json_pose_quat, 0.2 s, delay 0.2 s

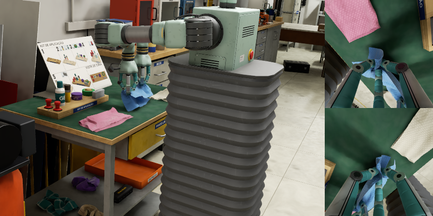R 501 -206 894, -4 0 -100, -100 -9 4, 2, tips 0 -8 147, 5 6 147, -10 5 144. L 477 -43 888, -4 0 -100, 100 9 -4, 4, tips 0 9 147, 7 -5 147, -10 -6 147. Base. Camera -470 1428 1382, 44 -85 -31, -88 -48 6
{"right": {"position": [0.501, -0.206, 0.894], "rotation": [0.013, 0.738, -0.674, -0.016], "gripper": 0.002, "thumb": [0.000, -0.008, 0.147], "index": [0.005, 0.006, 0.147], "middle": [-0.010, 0.005, 0.144]}, "left": {"position": [0.477, -0.043, 0.888], "rotation": [0.014, -0.676, -0.737, 0.013], "gripper": 0.004, "thumb": [0.000, 0.009, 0.147], "index": [0.007, -0.005, 0.147], "middle": [-0.010, -0.006, 0.147]}, "base": [0.000, 0.000, 0.000]}

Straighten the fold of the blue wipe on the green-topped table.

{"right": {"position": [0.473, -0.207, 0.928], "rotation": [0.013, 0.731, -0.682, -0.010], "gripper": 0.013, "thumb": [0.000, 0.012, 0.135], "index": [-0.019, -0.011, 0.127], "middle": [0.009, -0.005, 0.130]}, "left": {"position": [0.454, -0.042, 0.920], "rotation": [0.011, -0.683, -0.731, 0.010], "gripper": 0.016, "thumb": [0.000, -0.011, 0.134], "index": [-0.018, 0.011, 0.128], "middle": [0.015, 0.008, 0.129]}}
